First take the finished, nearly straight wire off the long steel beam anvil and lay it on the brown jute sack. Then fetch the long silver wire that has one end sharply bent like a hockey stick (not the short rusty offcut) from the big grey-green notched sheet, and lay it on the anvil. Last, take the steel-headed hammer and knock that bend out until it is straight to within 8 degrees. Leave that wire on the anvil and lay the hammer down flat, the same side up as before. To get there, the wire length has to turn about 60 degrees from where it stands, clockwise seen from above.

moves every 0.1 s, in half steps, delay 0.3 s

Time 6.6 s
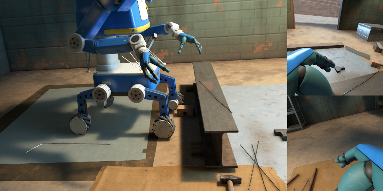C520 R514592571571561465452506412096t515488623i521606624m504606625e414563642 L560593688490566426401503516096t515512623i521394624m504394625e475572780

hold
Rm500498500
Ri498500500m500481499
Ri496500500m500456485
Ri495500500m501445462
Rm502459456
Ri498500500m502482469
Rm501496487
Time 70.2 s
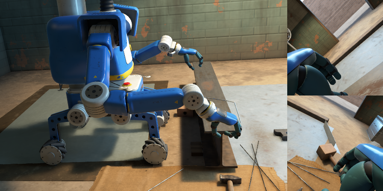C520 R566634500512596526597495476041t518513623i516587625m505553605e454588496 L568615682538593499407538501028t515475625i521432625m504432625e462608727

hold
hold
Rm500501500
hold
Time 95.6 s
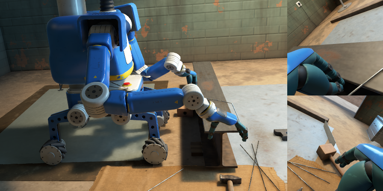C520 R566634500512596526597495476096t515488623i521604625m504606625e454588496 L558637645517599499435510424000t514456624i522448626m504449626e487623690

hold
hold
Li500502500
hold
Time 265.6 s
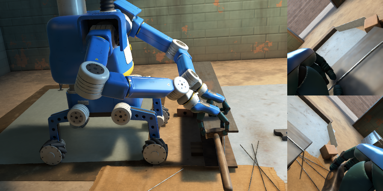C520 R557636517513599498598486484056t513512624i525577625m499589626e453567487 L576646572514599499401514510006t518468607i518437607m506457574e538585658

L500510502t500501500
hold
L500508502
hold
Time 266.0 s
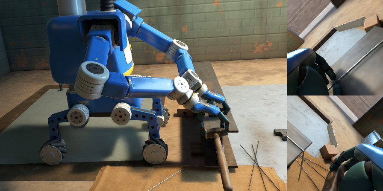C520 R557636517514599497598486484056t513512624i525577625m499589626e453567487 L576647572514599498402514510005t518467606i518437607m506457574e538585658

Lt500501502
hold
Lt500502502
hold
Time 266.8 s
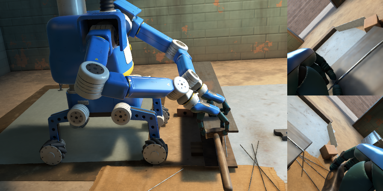C520 R557636517514599497598486484056t513512624i525577625m499589626e453567487 L576647572514599498401514510005t517468605i518438607m506457574e538585658

Li501506499
Lt501501501i501505499
Lt500502500i500501499
Lt501500500i500502499m500500498
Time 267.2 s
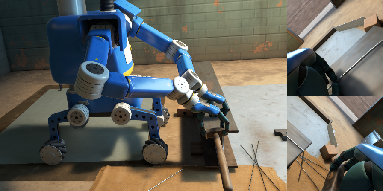C520 R557636517514599498598486484056t513512624i525577625m499589626e453567487 L576647572514599498401514510000t517463605i519444608m506457574e538585658

L500508502t501497499i501504498m500500497
Li501505498m500500497
Lt501496499m500500497
Lm500500497
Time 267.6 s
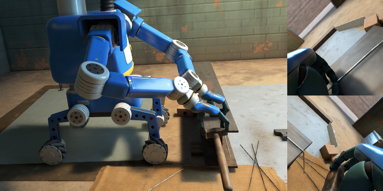C520 R557636517514599498598486484056t513512624i525577625m499589626e453567487 L576647572514599498401514510000t518463604i519447607m506457573e538585658

Lm500500497
Lm500500497
Li500504499m500500497
hold
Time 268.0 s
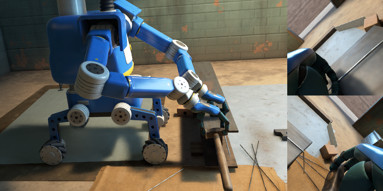C520 R557636517514599497598486484056t513512624i525577625m499589626e453567487 L576647572514599498402514510000t518462604i520448607m506457569e538585658

Lm500500497
hold
L498500502
L498492502i501504498m500499498
L498482502500500498500
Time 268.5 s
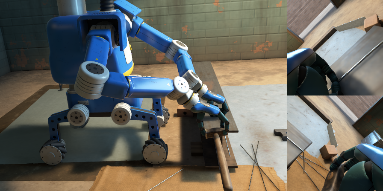C520 R557636517514599497598486484056t513512624i525577625m499589626e453567487 L576647572514599498402514510000t518462604i519449607m506456565e538585658

L498474500499500494500t500495499m500499499
L496466501500500488500t500497499i500502499m500500501
L494462501499500482500i500503499
L491456504498500476500t500496498
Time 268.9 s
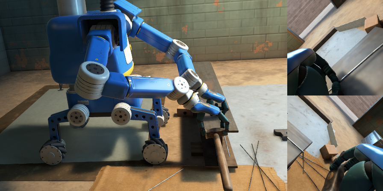C520 R557636517513599498598486484056t513512624i525577625m499589626e453567487 L576645572514599498402514510000t518462605i520449607m506456563e538585659

L489452504497500472500t500495498i501505497
L489450504496500468500e508486499
L489450504496500468500
L489450504496500468500m500499499
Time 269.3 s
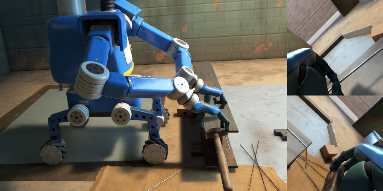C520 R557636517513599498598486484056t513512624i525577625m499589626e453567487 L575638572527596497404527510000t518462605i519449608m506456564e539584660

L489450504496500468500
L491456504497500472500
L493468503498500480500
L496482503500500488500
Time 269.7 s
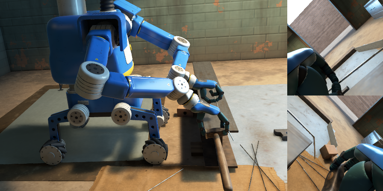C520 R557636517513599498598486484056t513512624i525577625m499589626e453567487 L574628573546588495412547509000t518461605i519449608m506455563e541581660

hold
L498498500
hold
hold
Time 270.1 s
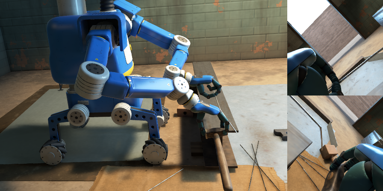C520 R557636517513599498598486484056t513512624i525577625m499589626e453567487 L573622574557582494419557509000t518461605i519449608m506455563e542580660

L497488515
L493478530e512486520
L495478548e516484540
L499486561e514488550
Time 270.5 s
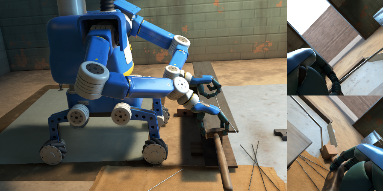C520 R557636517513599498598486484056t513512624i525577625m499589626e453567487 L573622573557582494419558509000t518461605i519449608m506455563e542580660

L501498571e510494561
L503508571
L502524553
L503538536
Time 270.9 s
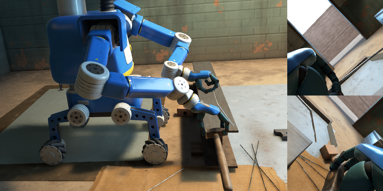C520 R557636517513599498598486484056t513512624i525577625m499589626e453567487 L572618583557582494419558509000t518461605i519449608m506455563e544577667

L499550518
L500552508e489522496
L498546500e490518490
L500538500t501496498i501503498e492516489
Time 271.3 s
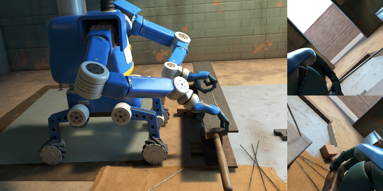C520 R557636517513599498598486484056t513512624i525577625m499589626e453567487 L573623592557582494419558509000t518461605i519449608m506455563e544578677

L500534500500500502500t500497498i500503499m500501502e492514491
L500532498501500504500
L500528498
L498528500499500504500t500496498m500500502
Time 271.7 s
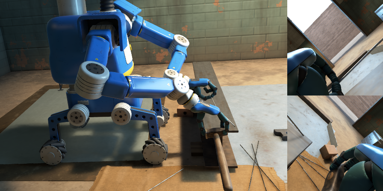C520 R557636517513599498598486484056t513512624i525577625m499589626e453567487 L573632593557582494419558509000t518462606i519449608m506455563e542582677

L498530500
L500528500
L500518500500500502500
hold
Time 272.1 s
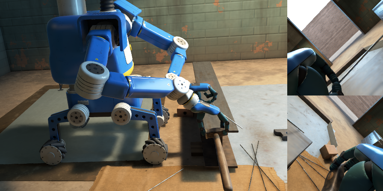C520 R557636517513599498598486484056t513512624i525577625m499589626e453567487 L573638592555583494417555509000t518462606i519449608m506456565e541585676

L498500500
hold
hold
hold
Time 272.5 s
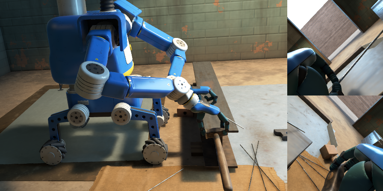C520 R557636517513599498598486484056t513512624i525577625m499589626e453567487 L573641592554584495416554509000t518462606i519449608m506456566e540586676

hold
L500498500
hold
hold
hold
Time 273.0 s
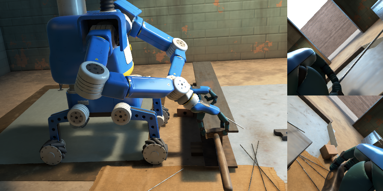C520 R557636517513599498598486484056t513512624i525577625m499589626e453567487 L573641592554584495416554509000t518462606i519449608m506456566e540586676

L500504500501500504500
L500508498500500510500
L502512498501500518500
L504514497503502526500e506490501
L504516497504502530500e508488500
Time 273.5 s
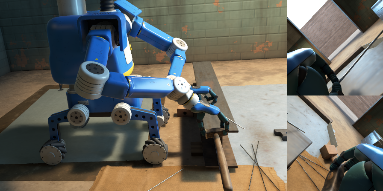C520 R557636517513599498598486484056t513512624i525577625m499589626e453567487 L573641592553584495416554509000t518462606i519449608m506456566e540586675

L505516495504502530500e506490499
L507516493503500528500e503494493
L512512490503500526500t500495497m500500501
L512508486502500520500
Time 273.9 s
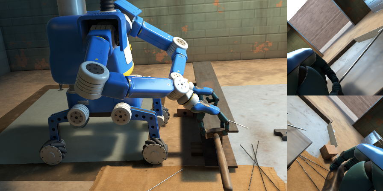C520 R557636517513599498598486484056t513512624i525577625m499589626e453567487 L573644591540592496409540510000t518462606i519449608m506456566e541585676

L513506483501500514500m500500499
L512504479500500508500
L512502479t500496497i500502499m500500501
L510502486
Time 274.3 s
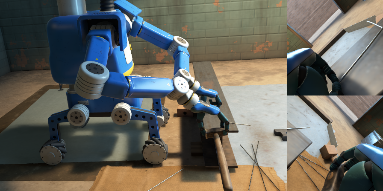C520 R557636517514599497598486484056t513512624i525577625m499589626e453567487 L574647590523597498403523511000t518461606i519449608m506456566e541584675

L505502495500500500500
hold
hold
Lt500497499i500501500
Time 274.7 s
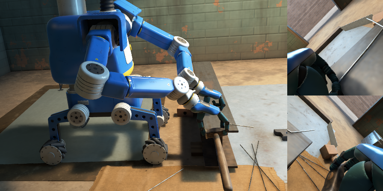C520 R557636517513599498598486484056t513512624i525577625m499589626e453567487 L576647586519598498403519511000t518461606i519449608m506456567e541583672

Lt500499500
Lt500501500i500499500
Lt500504500i500497500
Lt500506500i499495500
Lt500510501i499489500m500500502
Lt500510501i499492500
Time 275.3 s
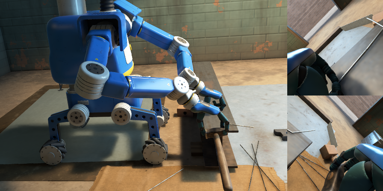C520 R557636517513599498598486484056t513512624i525577625m499589626e453567487 L577647586519598498402519511000t518462606i519448607m506456567e541583671

Lt500509502m500500502
Lt500507502m500500505
hold
Lm500501503
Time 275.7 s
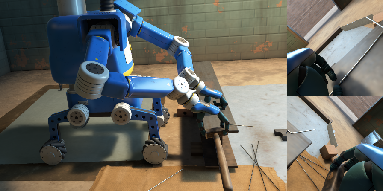C520 R557636517514599497598486484056t513512624i525577625m499589626e453567487 L577646586519598498402519511007t518469605i518439607m506456569e541583671

Lm500500502
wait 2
L496490501t500507501i499493500
L496476501500504500500t497521505i497482503
L497470496502514500500t498530512i497479509
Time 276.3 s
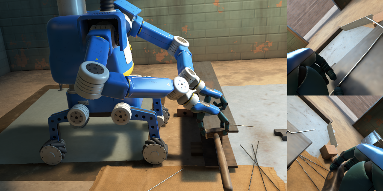C520 R557636517514599497598486484056t513512624i525577625m499589626e453567487 L577646586519598498402519511010t518472606i518438608m506456574e541583671

L501474494502524502500t497513507e516470511
L500480490504534501500t498501502
L500484490505536503500t498494499
L498488490505530503500t500496500
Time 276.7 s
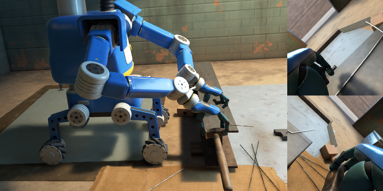C520 R557636517513599498598486484056t513512624i525577625m499589626e453567487 L576642585518598498403518517042t516495615i515419614m506456574e542581673

L499490494502522502500t501498500
hold
L498498500t501500500
hold
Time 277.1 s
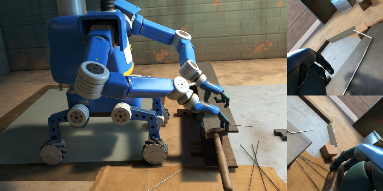C520 R557636517513599498598486484056t513512624i525577625m499589626e453567487 L576640583516599498409515537040t514491616i515416617m506456574e545575676

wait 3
Lt500505502i500493501m499499505
Lt501520505i502478500m498488524
Lt501536498i504468495m497454539
Lt500537490i506464490m498423529
Lt499526487i505475491m500426508
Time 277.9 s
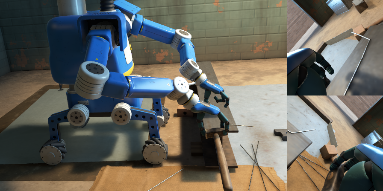C520 R557636517513599498598486484056t513512624i525577625m499589626e453567487 L576639583516599497410515540041t515491616i515414617m506456575e546575677

Li503487494m501455493
L500500500t501506494
hold
L500500500500502500500
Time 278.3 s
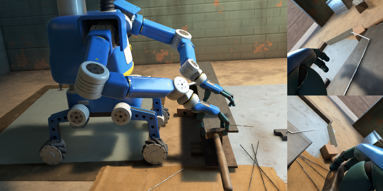C520 R557636517513599498598486484056t513512624i525577625m499589626e453567487 L576639583516599497410515540096t514530612i520374609m503386615e546575677

L500500500500506502500
L500500498500514502500
L499500496502524502500
L499500494505532503500
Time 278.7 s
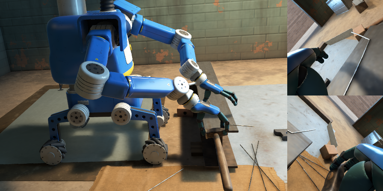C520 R557636517513599498598486484056t513512624i525577625m499589626e453567487 L576639583515599497410515541096t515536606i521370607m504370608e546575676

L500500492505538505500e511470504
L498502490505540505500e512466500
L498502490505540503500e512464498
L498500490505540505500
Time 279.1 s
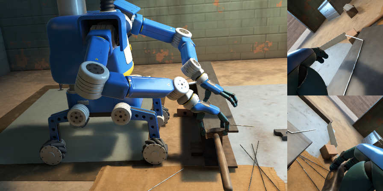C520 R557636517513599498598486484056t513512624i525577625m499589626e453567487 L576639582513599497416513553096t515536606i521370607m504370608e547572678

L500500490505542505500
L500500490505542505500
L498502490505542505500
L498500490505542505500
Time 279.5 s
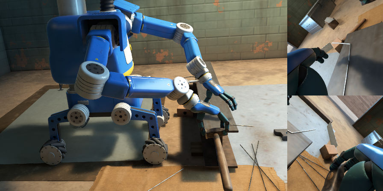C520 R557636517513599498598486484056t513512624i525577625m499589626e453567487 L576640580509600498433508574096t515536606i521370607m504370608e549565678

L498500490503540506500
L499500492505540505500
L500500490505540505500
L500502490505542503500
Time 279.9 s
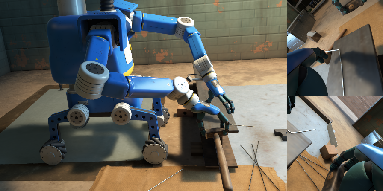C520 R557636517513599497598486484056t513512624i525577625m499589626e453567487 L576640578506600500457503590096t515536606i521370607m504370608e551557675

L499508492505540505500
L495516497505538505500
L496516499503530504500
L498512500500522502500
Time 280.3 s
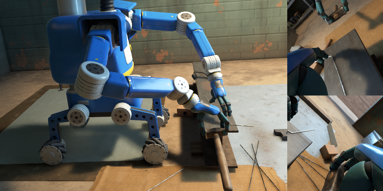C520 R557636517513599498598486484056t513512624i525577625m499589626e453567487 L576640576503600502482499598096t515536606i521370607m504370608e552552669

L498506500500512500500
L498502500500506500500
L498500500
hold
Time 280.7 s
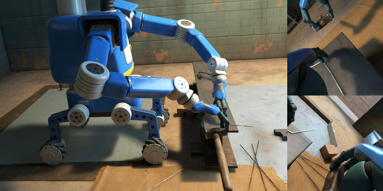C520 R557636517513599498598486484056t513512624i525577625m499589626e453567487 L576643575500600504504496600096t515536606i521370607m504370608e550561667

hold
L500502502502500500500
L500506502504502499500
L500508500504502499500
L498510500
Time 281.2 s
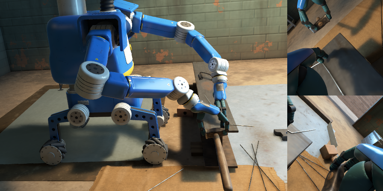C520 R557636517513599498598486484056t513512624i525577625m499589626e453567487 L576643575500600504506496600096t515536606i521370607m504370608e549562667

hold
hold
hold
hold
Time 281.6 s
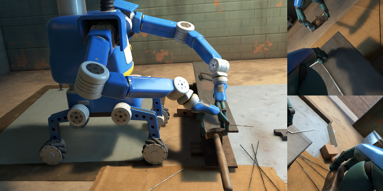C520 R557636517513599498598486484056t513512624i525577625m499589626e453567487 L576645575501600506507494600096t515536606i521370607m504370608e549563665

L500506502
L500510502
L498516500
L498518500
L496522503
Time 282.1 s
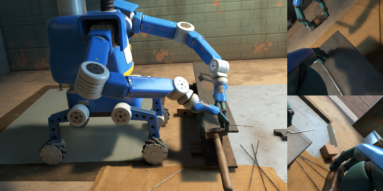C520 R557636517513599498598486484056t513512624i525577625m499589626e453567487 L576646575501600506507494600096t515536606i521370607m504369608e549563665

L496526503
L497528505506500501500m499502503
L496532503m499503504
L495536505m499505505
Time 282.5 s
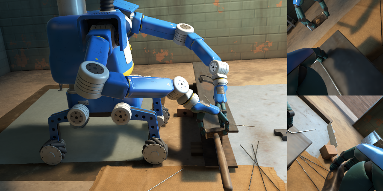C520 R557636517514599497598486484056t513512624i525577625m499589626e453567487 L576647575501600503507497600096t515536606i521370607m505368606e548565666

L494540503i499502501
L495542505m498507506
L493544505m498508507
L493546507
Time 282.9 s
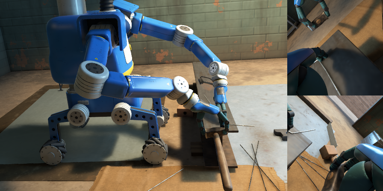C520 R557635517514599497598486484056t513512624i525577625m499589626e453567487 L576648574501600500507500600096t515537606i522369606m505366605e548568666

L493548507m497509508
Li498502502m497510509
Lt499498502i498503502m497511509
Lm497513510
Lt498498503m497514510
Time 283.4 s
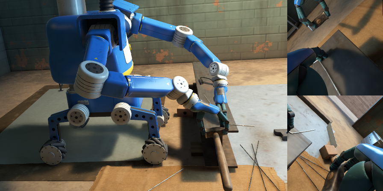C520 R557635517514599497598486484056t513512624i525577625m499589626e453568487 L577648574502600499507501600096t516537605i522369606m505365604e547569666

Lt498497503m497515510
Li499503502m497515511
Lt498497503m497516511
R509500504498496500500 L494550509t498497504m497517512
R525500512498492500500 Lt498496504i499503502m497518511
R547498522498486500500 Lm497519512
R569498532498478502500 Lt497496505m497520512
R585496539496474503500
R593496541496470501500 Lt497495505i499502502m496521512
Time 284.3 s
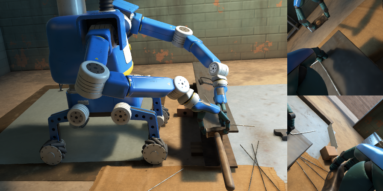C520 R558635517514599497598486486056t513512624i525577625m499589626e455568487 L577648574502600499507501600096t516538605i521370607m505366606e547569666

R591496542498470500500 Lm496522512
R591496542498472500500
R591496542498472500500 Lm496523512
R591498542498472500500
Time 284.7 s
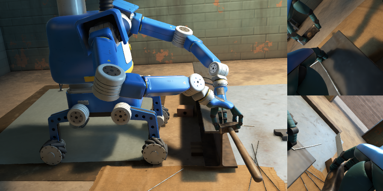C520 R573634524513599498599487502056t514512624i525577625m499589626e469572490 L577648574502600499507501600096t516537606i521371607m505366606e547569666

R591496542498470500500 Li500501501m497524511
R591496542498470500500 Lm497524512
R585498539496472499500 Li500500501m497525512
R578504538496474499500 Lt497495505
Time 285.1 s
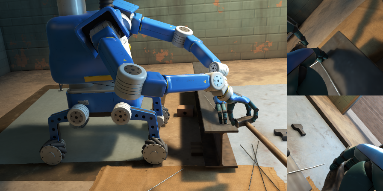C520 R591633533513599500597488522056t514512624i525577625m499589626e486574495 L576648573502600498507501600096t515537605i521371608m504367607e547569666

R559516532498478498500
R535528524498482500500 Li500501500m497526512
R515538515498488500500
R505540513498490500500 Lt497494504
